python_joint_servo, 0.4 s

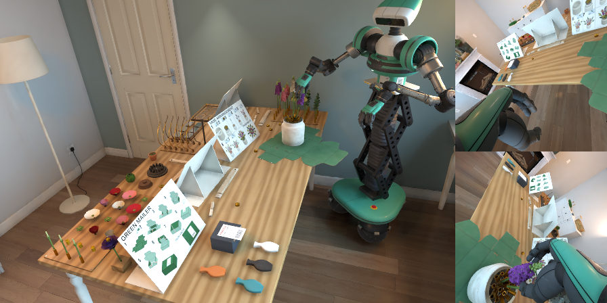R joints 40 33 -37 107 30 -86 13, 525 -161 355, 6 -24 -97, 92 38 -4, 40, tips 15 19 125, 24 74 125, 6 74 125, -10 42 63, -22 40 56. L joints -5 48 6 126 39 -79 23, 419 319 325, 0 0 -100, -100 0 0, 28, tips 15 -25 124, 24 -68 126, 6 -69 125, -10 -40 66, -21 -39 60. Torso joints 447. Base. Camera 1609 1595 1152, -26 -83 -50, -93 35 -9
right.servo_j([0.704, 0.584, -0.652, 1.860, 0.524, -1.506, 0.232])
right.gripper.move(0.040)
right.move_thumb(0.015, 0.019, 0.125)
right.move_index(0.024, 0.074, 0.125)
right.move_middle(0.006, 0.074, 0.125)
right.move_ring(-0.010, 0.042, 0.063)
right.move_little(-0.022, 0.040, 0.056)
left.servo_j([-0.083, 0.839, 0.102, 2.200, 0.687, -1.376, 0.400])
left.gripper.move(0.028)
left.move_thumb(0.015, -0.025, 0.124)
left.move_index(0.024, -0.068, 0.126)
left.move_middle(0.006, -0.069, 0.125)
left.move_ring(-0.010, -0.040, 0.066)
left.move_little(-0.021, -0.039, 0.060)
torso.move(0.447)
base.move(0.000, 0.000, 0.000)

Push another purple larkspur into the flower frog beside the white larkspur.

right.servo_j([0.860, 0.527, -0.608, 1.904, 0.590, -1.712, 0.253])
right.gripper.move(0.041)
right.move_thumb(0.015, 0.018, 0.125)
right.move_index(0.024, 0.076, 0.125)
right.move_middle(0.006, 0.075, 0.125)
right.move_ring(-0.010, 0.041, 0.065)
right.move_little(-0.021, 0.040, 0.059)
left.servo_j([-0.082, 0.839, 0.102, 2.201, 0.686, -1.377, 0.401])
left.move_ring(-0.010, -0.041, 0.066)
